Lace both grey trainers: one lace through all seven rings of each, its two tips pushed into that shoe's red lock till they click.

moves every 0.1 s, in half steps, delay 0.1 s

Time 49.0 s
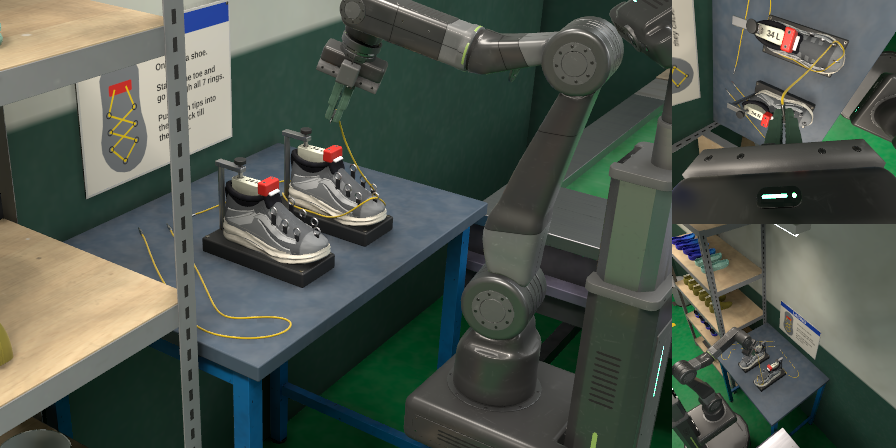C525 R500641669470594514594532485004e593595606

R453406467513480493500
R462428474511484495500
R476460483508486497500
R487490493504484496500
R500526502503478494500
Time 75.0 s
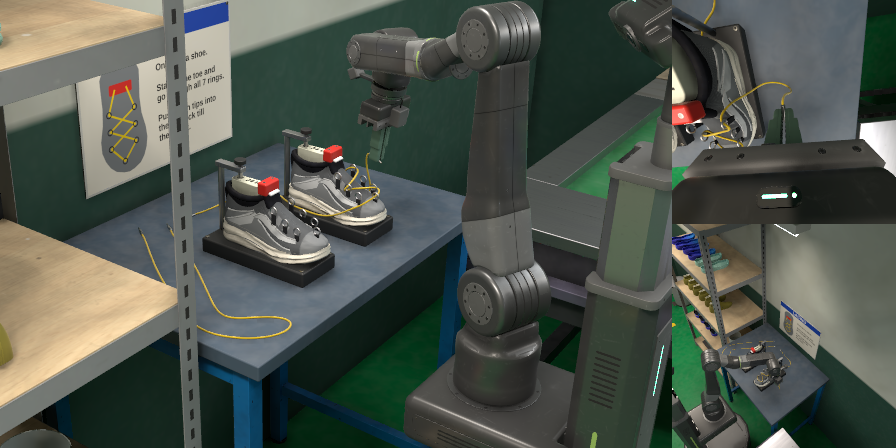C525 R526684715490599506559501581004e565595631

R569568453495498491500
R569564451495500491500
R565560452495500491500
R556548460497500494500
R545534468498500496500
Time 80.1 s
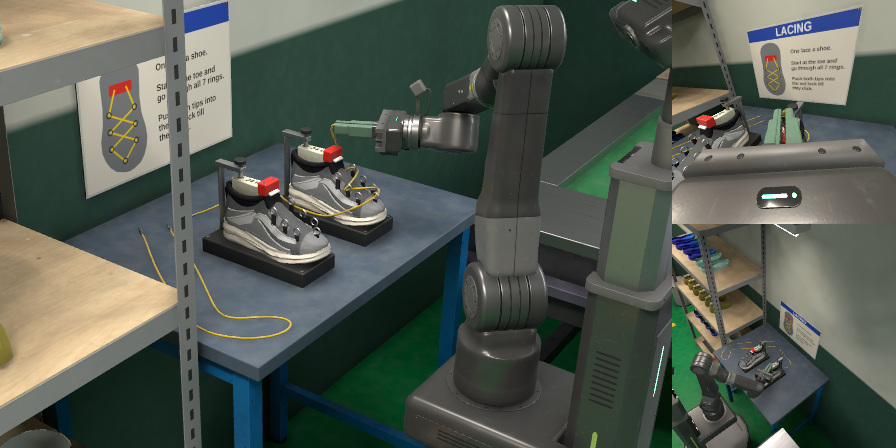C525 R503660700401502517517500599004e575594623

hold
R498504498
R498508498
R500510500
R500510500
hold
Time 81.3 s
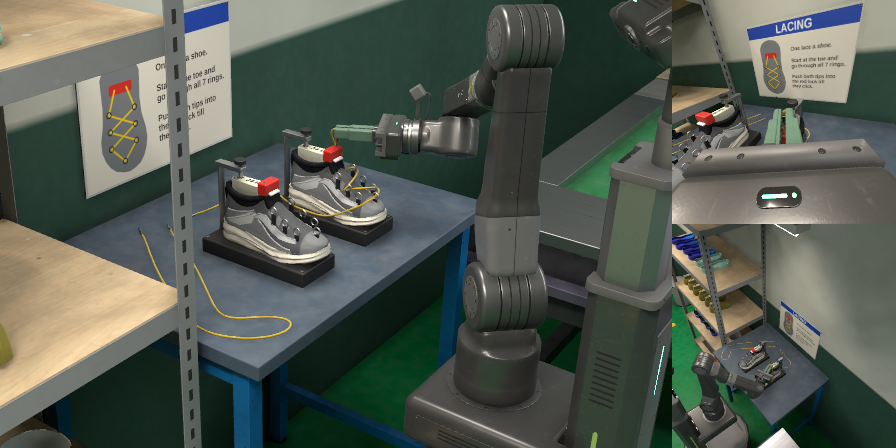C525 R503662700401502517517500599004e574594625

R498512500
R498514500
R498516500
hold
hold
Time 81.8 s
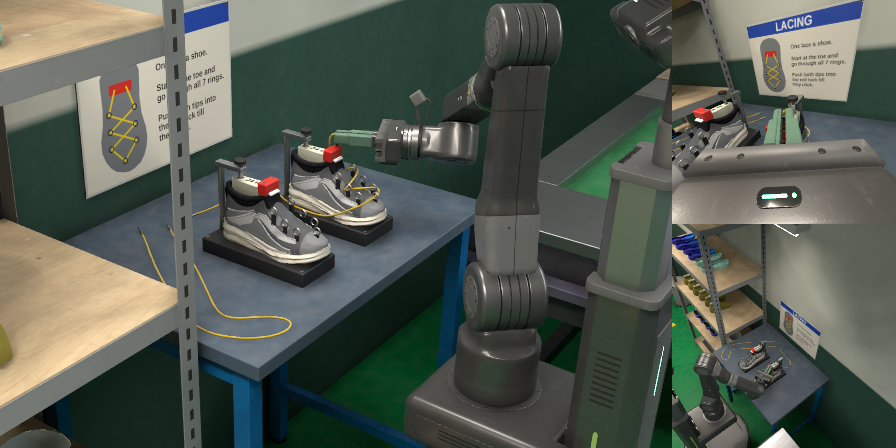C525 R503664700401501517517500599004e574594628

R500510500498500496509
hold
R500504500
R500500500
R500494500
R500490500
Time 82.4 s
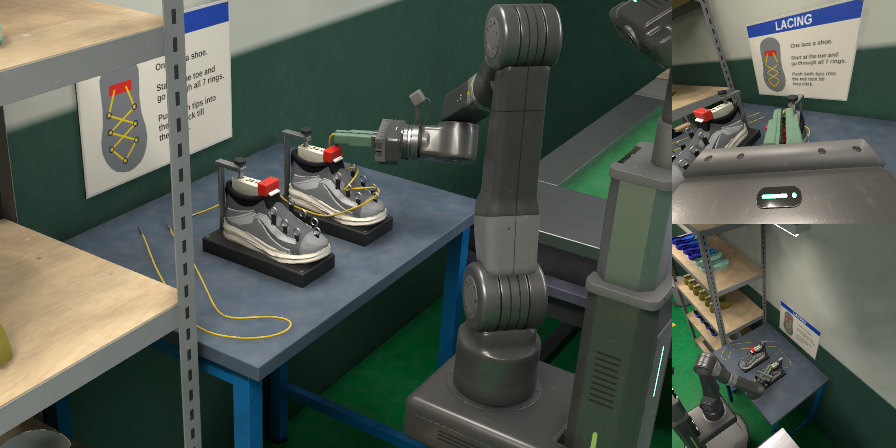C525 R503664700401503517517500599005e574594627

R500490500502500500509
hold
R500496500
hold
R500498498500500502510
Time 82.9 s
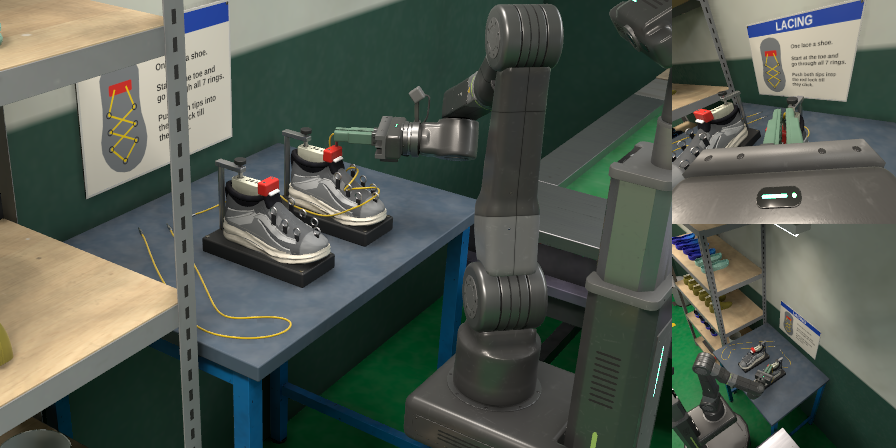C525 R503663700401503517517500599006e574594626

hold
R502500498
R517500496
R531496493
R537482492
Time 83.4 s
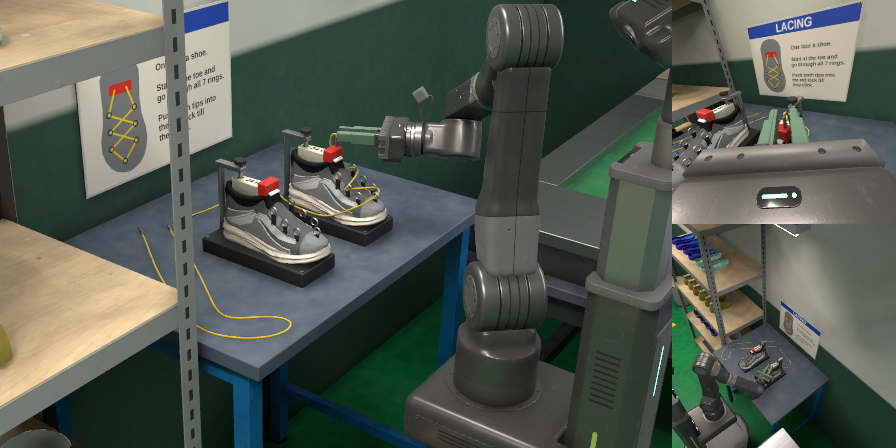C525 R506663700401502517517500599016e574594625

R531466493
R517452496494500497500
R502444498487502493500
R476444500473504485500
R454450501458506480500
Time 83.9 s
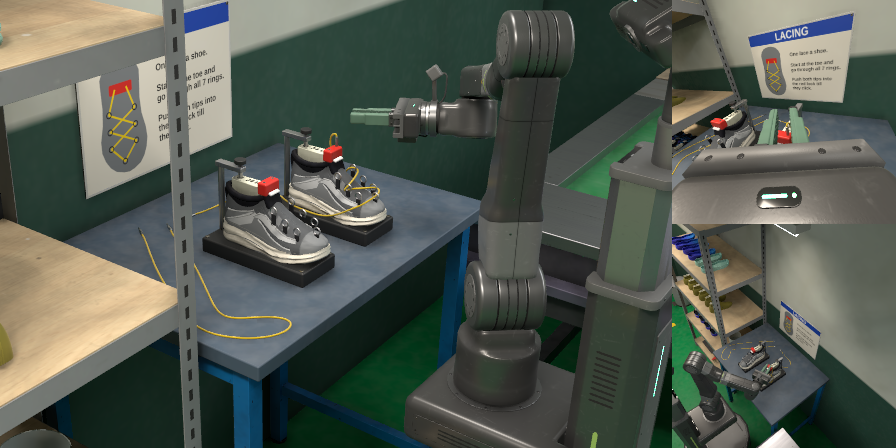C525 R511652699402507517518507598016e576593614

R437464506446514474500
R431480507441522472500
R431498507443528472500
R435516507445532472500
R435526507445534472500
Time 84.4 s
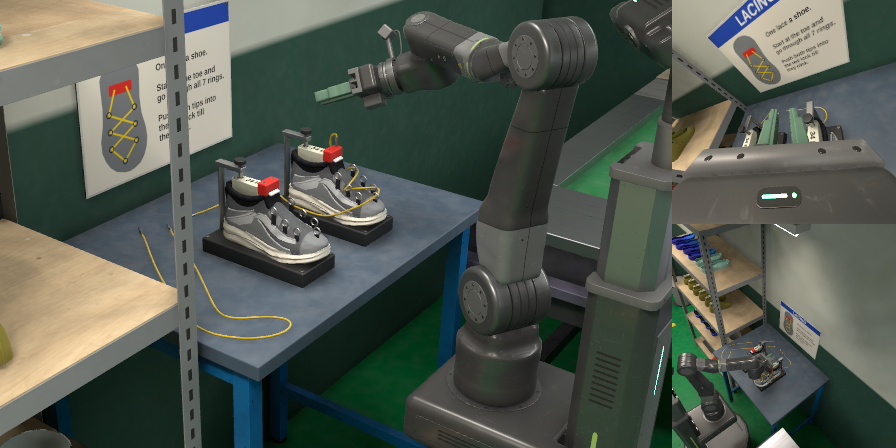C525 R493646700411541521540546579016e581594605

R435530505445536472500
R433534505445538470500
R429542505443542468500
R425554504443548466500
R419568506447554466500
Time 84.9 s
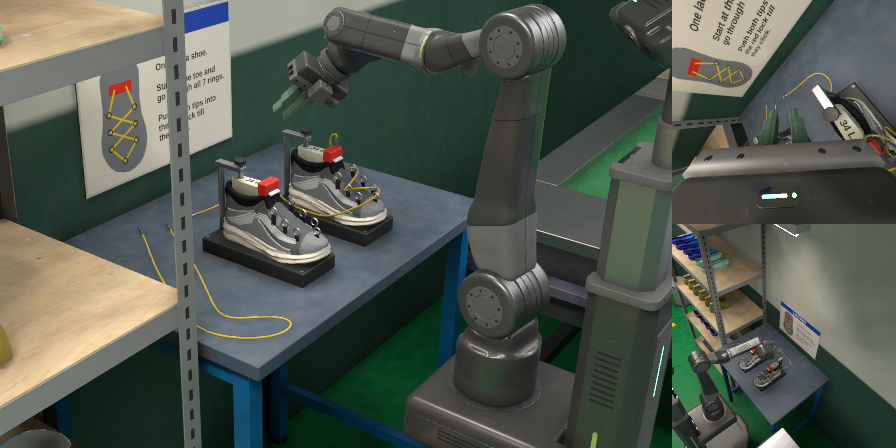C525 R474656702436574518576558530016e572593618

R415578505451558465500
R417588506461560464500
R421594506471560465500
R423596504475558467500
R427592503475556467500
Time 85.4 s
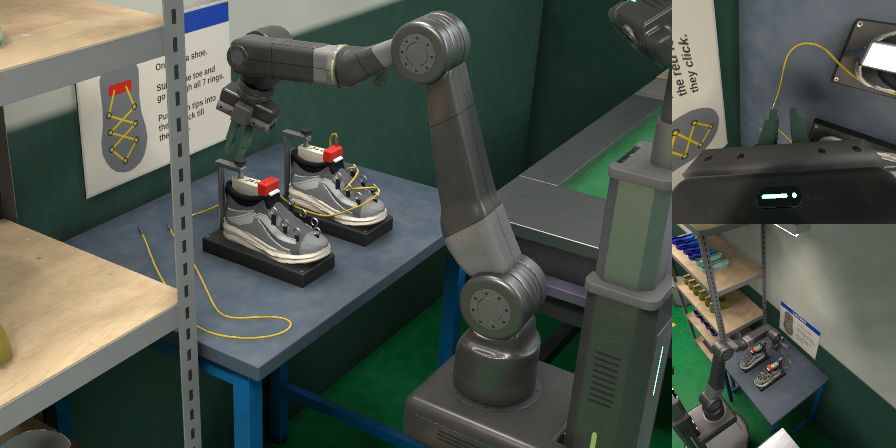C525 R452679704473596512589529465016e540602636

R436582501479550472500
R446568500484542476500
R464546498488530483500
R478528500491518489500
R490510499496508496500
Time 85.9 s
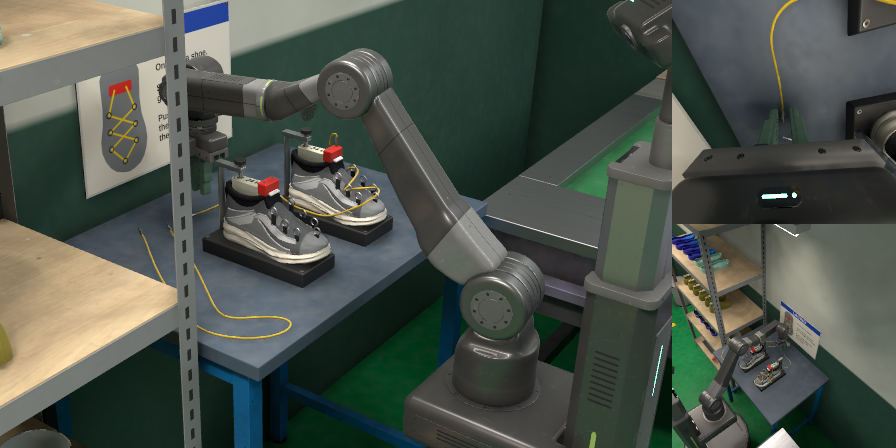C525 R437697704499600501572501431016e511621648

hold
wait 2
R502500500
hold
R504498500
hold
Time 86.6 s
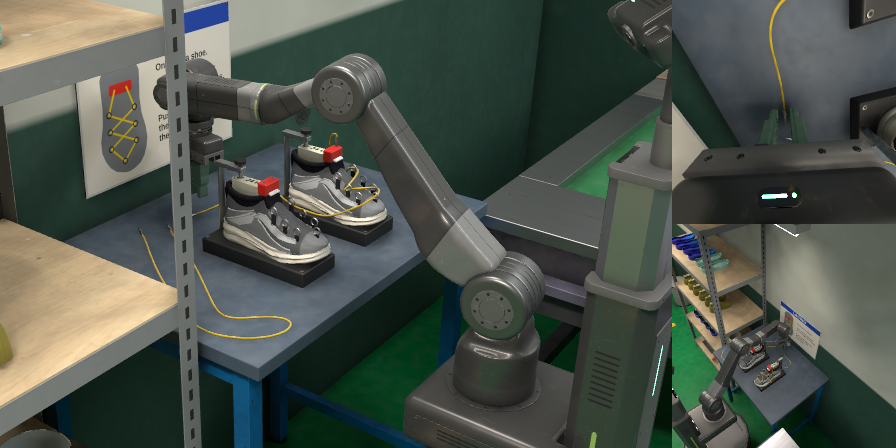C525 R436698704500600500571500429016e509623649

hold
hold
R498518496
R497536494
R495542493
R496536496
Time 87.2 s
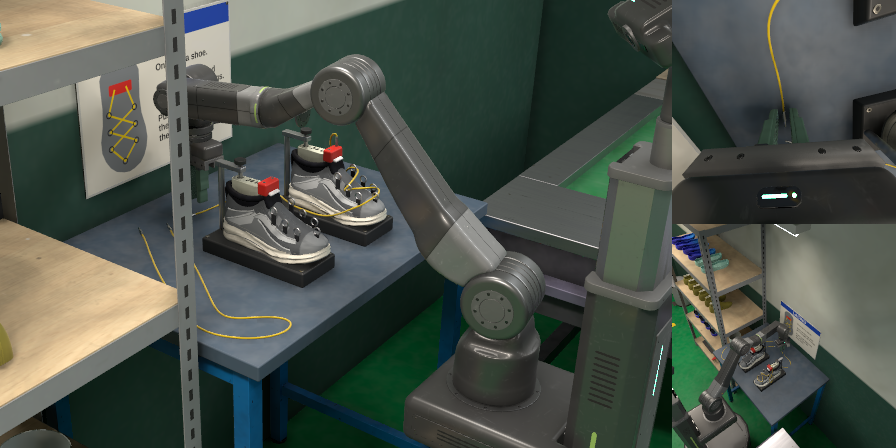C525 R436702703500600500571500429016e508624649

R498530496
R500520498
R502510498
hold
hold
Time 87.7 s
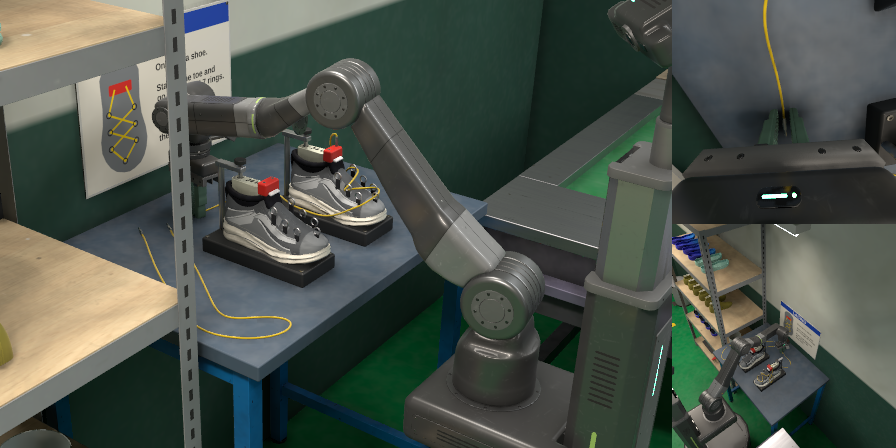C525 R435709703500600500571500430016e507626649

R502500500500502500485
hold
R502500500500500500500
hold
hold
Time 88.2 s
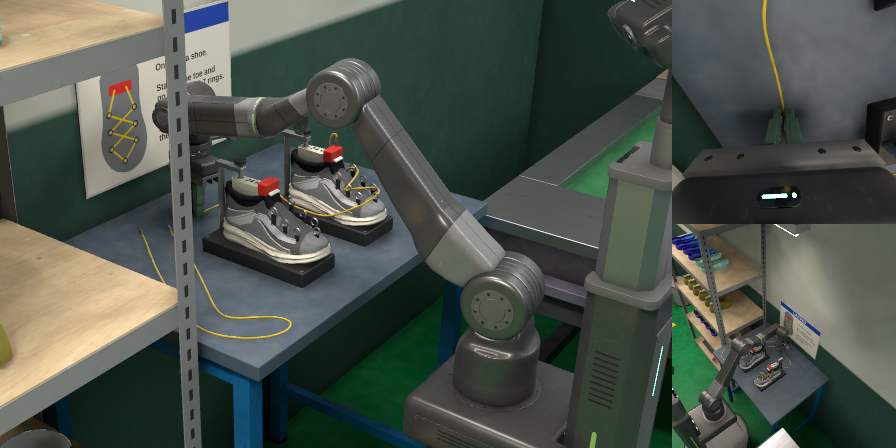C525 R435709703500600500571500429005e507626649

hold
R504490498500498500500
R509472495500494500500
R515444491500488500500
R522420486500480500500
R527410489500466500500
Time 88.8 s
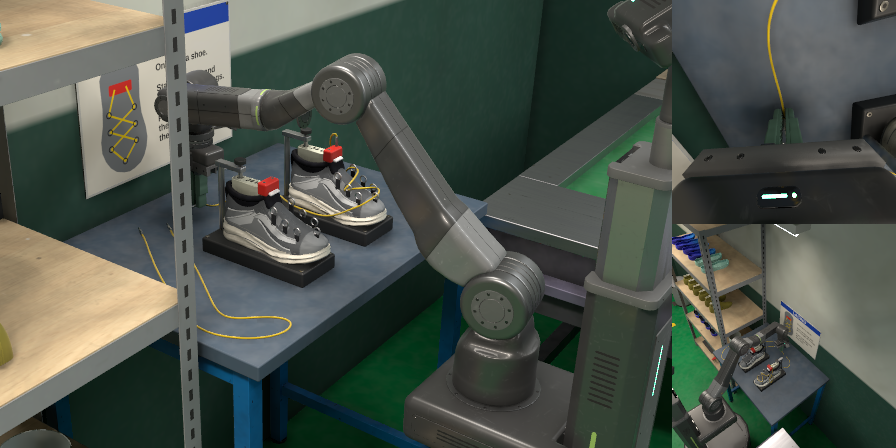C525 R437701702500600500575500434004e509623648

R531416493500452500500
R530432499500440500500
R528450503500436500500
R524466504500442500500
R520480504500456500500
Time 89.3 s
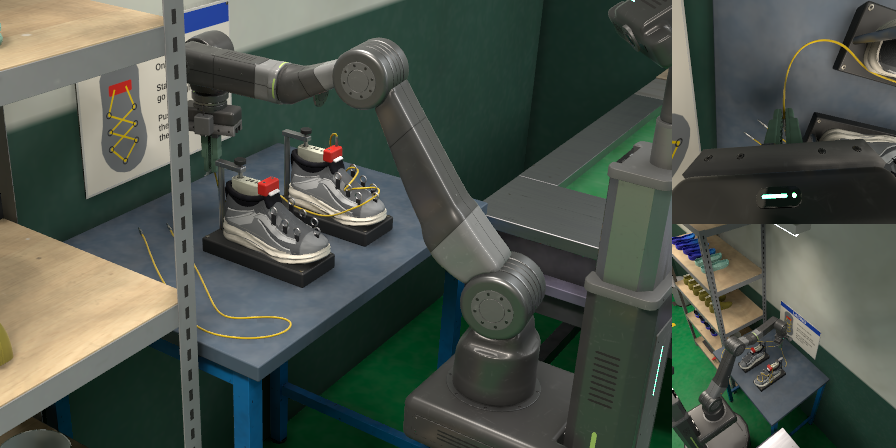C525 R444683701500600500598500478004e517615645

R520484504500458500500
R526482503500448500500
R537480496500434500500
R548482485500422498500
R561484472500414498500
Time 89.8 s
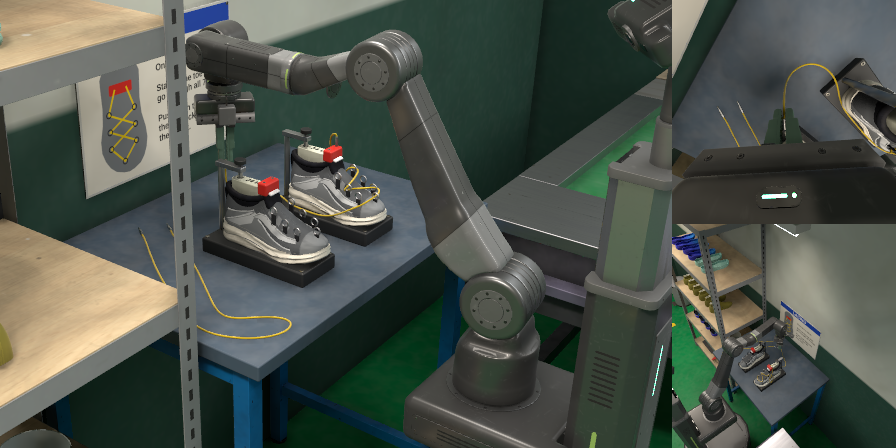C525 R452678701500600500595500530004e523612644

R575490457500412500500
R584494446500412500500
R587498441500412500500
R589500439500412500500
R591500439500412500500
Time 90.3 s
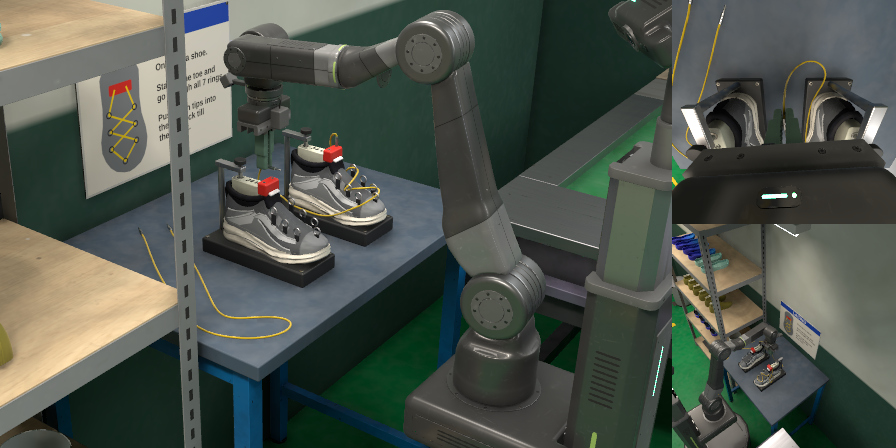C525 R472677688499600500543500590004e542600633

R594500441500412498500
R596500442500412498500
R594502445500416500500
R588504451502422500500
R570512463510428505500
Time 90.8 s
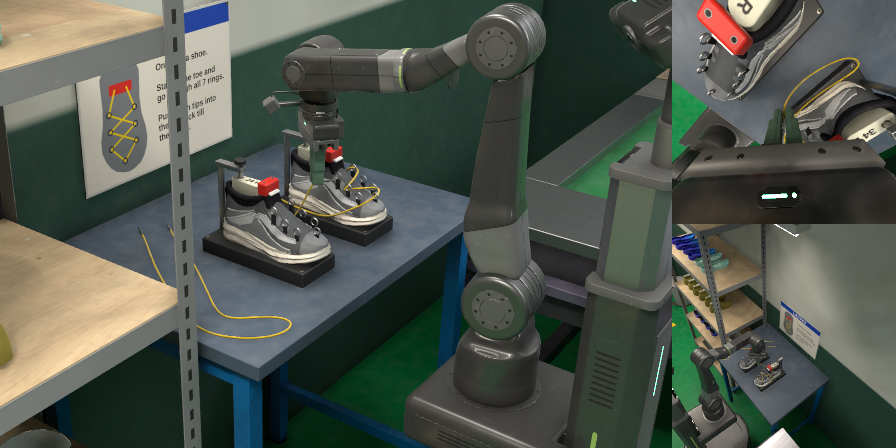C525 R498678673499600501464499593004e567594620

R551522477521434514500
R531528491528444523500
R516530500529454529500
R509526509524466525500
R510522517514482516500
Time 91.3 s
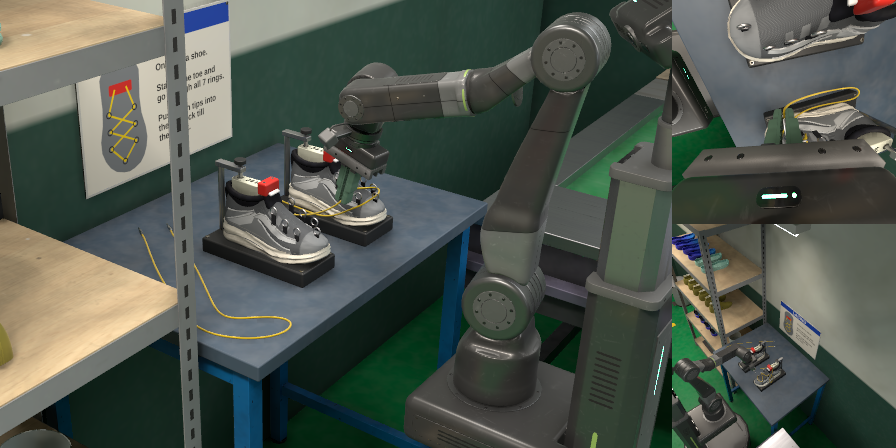C525 R508684669477596517425472559004e589594609

R508514517505492507500
R503506508
hold
hold
hold
hold
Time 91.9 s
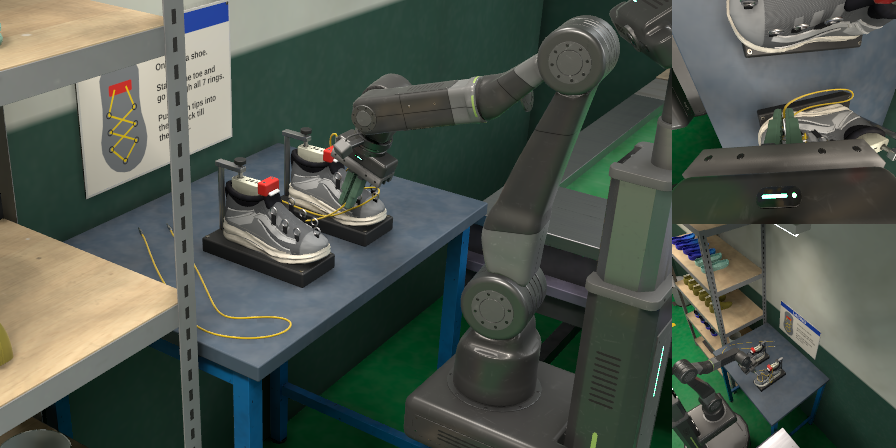C525 R509687671472594519423466554004e591595607

hold
R498500500
hold
R498500500
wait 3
R505500507
R511500515
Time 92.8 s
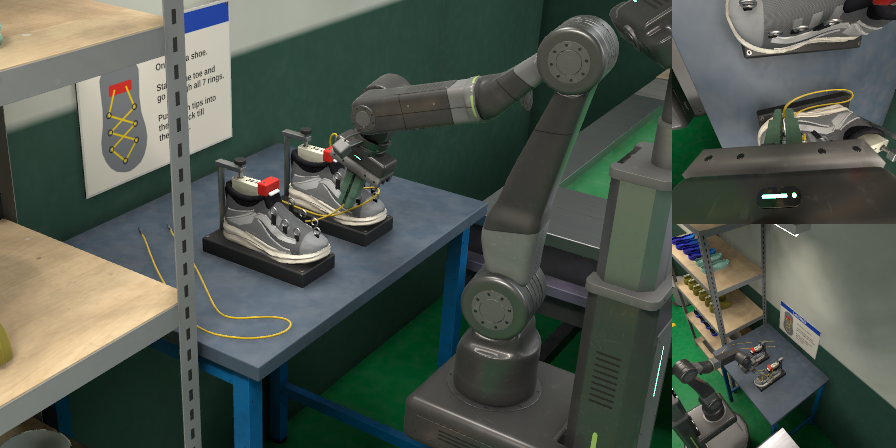C525 R509687671472594519423466554004e591595607

R514500520
R514500522502500500500
R514500520
R512500517
R507500511
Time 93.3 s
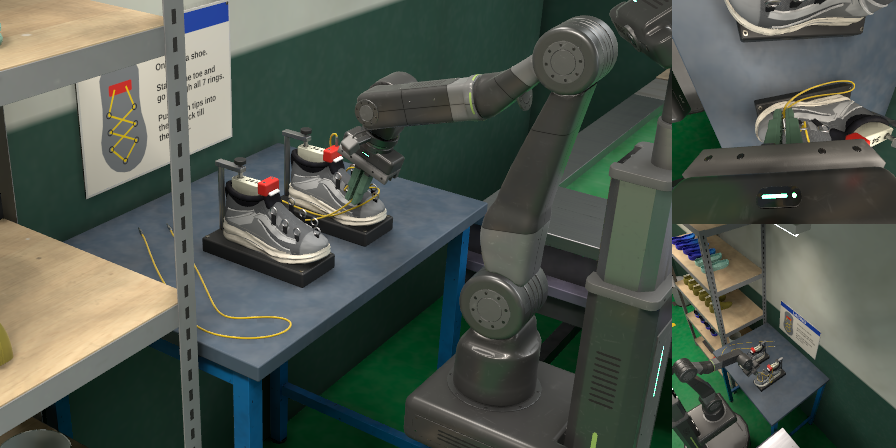C525 R513687676472594520423465553004e590595606

hold
hold
R500500500500500500510
R500500500500500500508
hold
hold
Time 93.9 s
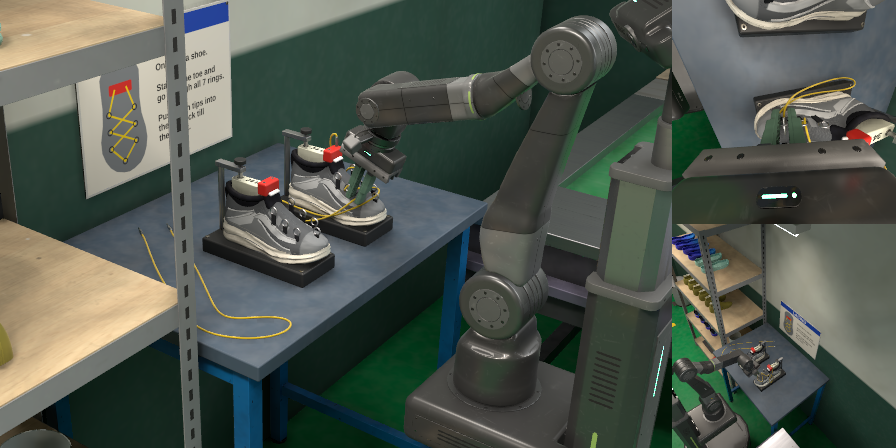C525 R513687677472594520423465553014e589594606

R502498500
R504484498
R508472497504498496500
R513478507513494487500
R516490520522490480500
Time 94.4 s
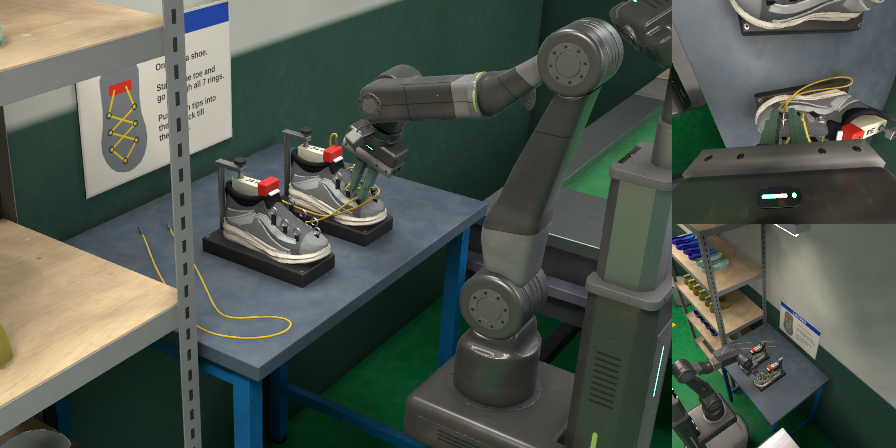C525 R515683677474594522421466551012e592595605

R513504526524490480500
R509516525522492484500
R502524518
R497524512
R497514506
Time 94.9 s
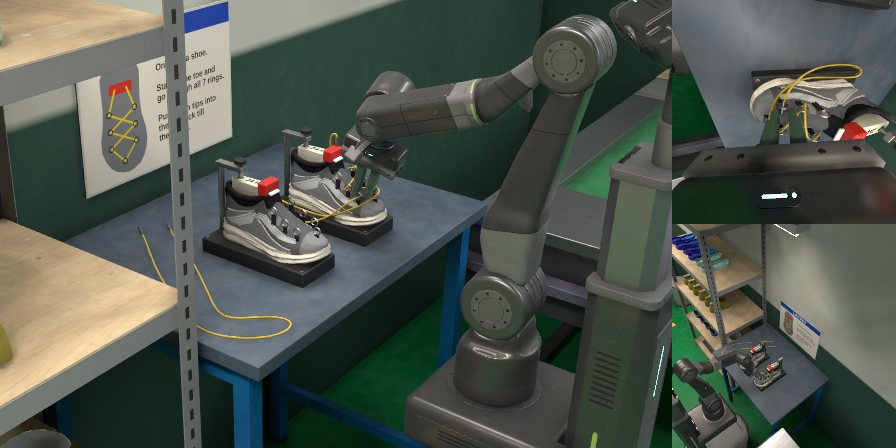C525 R517686683484592536414469541012e590594607

hold
hold
R500502502
R500502502500500498494
R500502500500500498494
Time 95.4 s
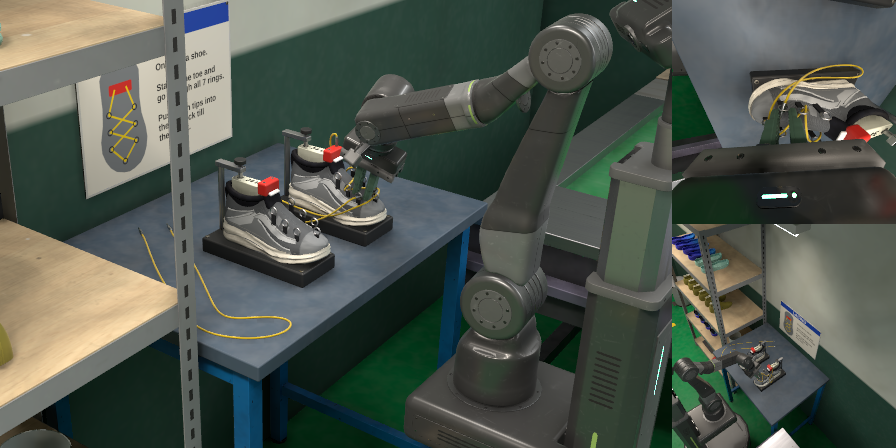C525 R517687683484592536414469541012e588594608

R500502500500500500494
hold
hold
hold
hold
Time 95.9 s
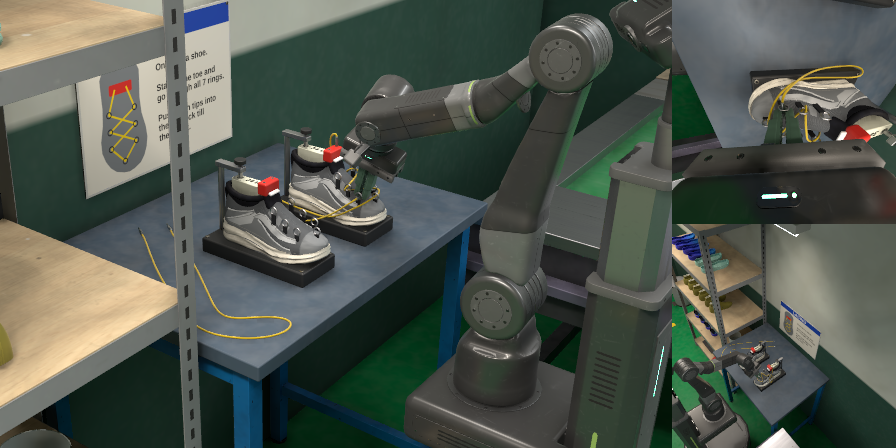C525 R517687683484592536414469541005e589594608

hold
hold
hold
hold
hold
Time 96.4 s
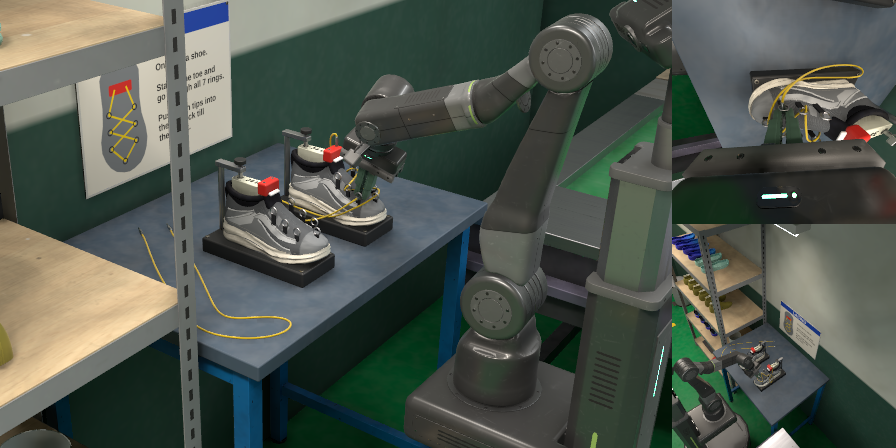C525 R517687683484592536414469541005e589594608

hold
hold
hold
hold
hold
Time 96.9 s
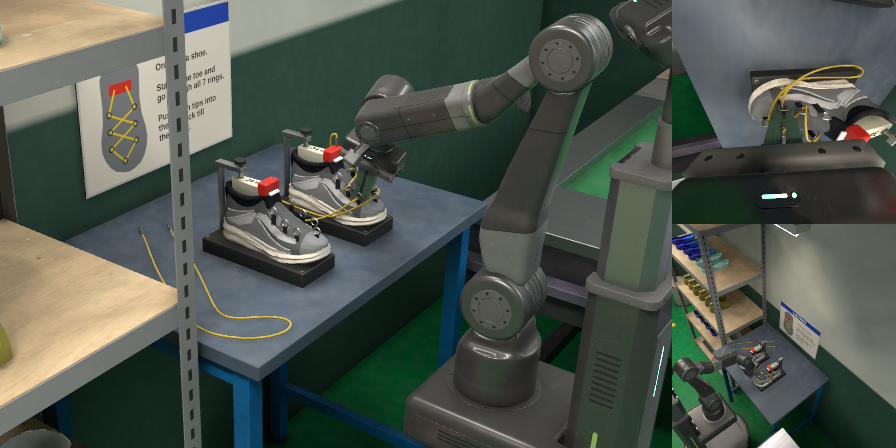C525 R517687683484592536414469541005e589594608

hold
hold
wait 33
R509494511
R518484520498504502500
R520466520495512508500
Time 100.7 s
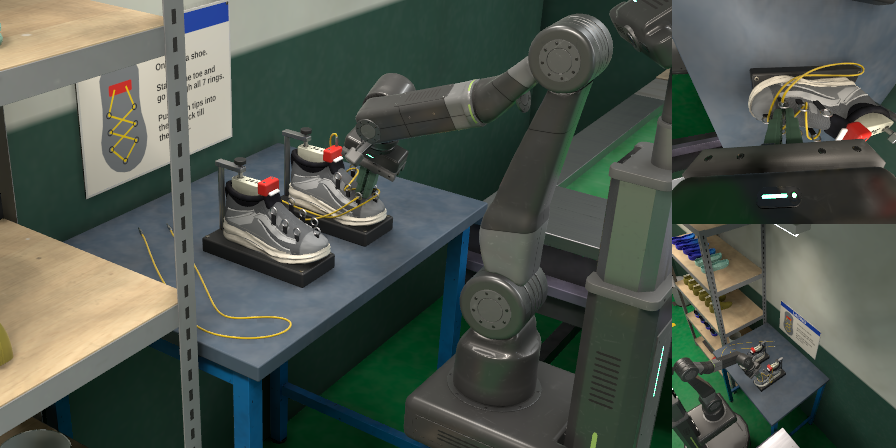C525 R518686685484592536414469541005e589594607

R518444520491520511500
R519422532489524513500
R519406550487528513500
R520396562485530512500
R521390567484530514500
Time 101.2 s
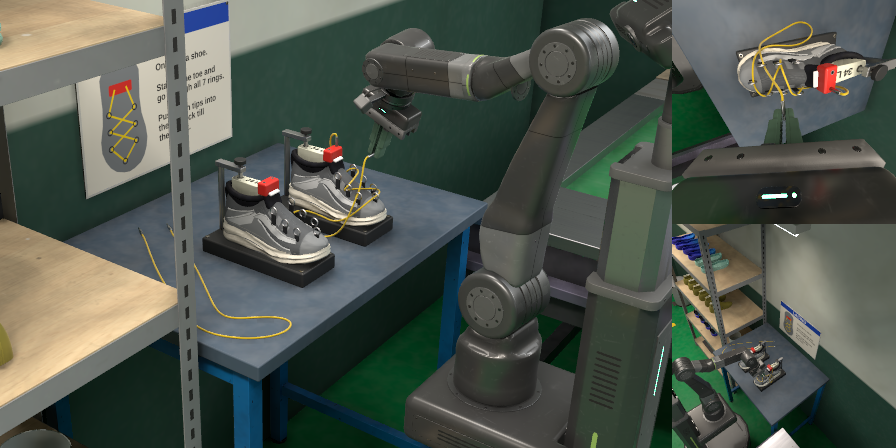C525 R523667695481593530429465561005e589595604

R523386569484530514500
R523386569484532514500
R521388569484532514500
R520392564487530513500
R516408556489526511500
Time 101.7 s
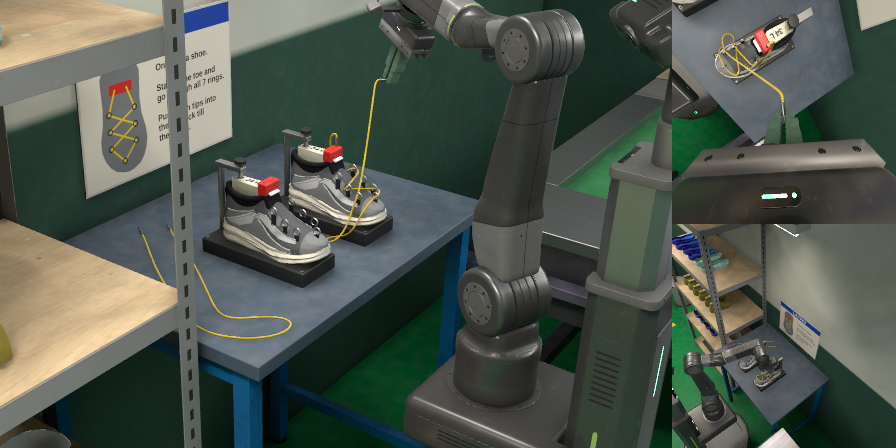C525 R530636713475594522455468583005e578593612

R513428546489522509500
R509456529491518507500
R504486517494516503500
R500522500494520501500
R499556492492528501500
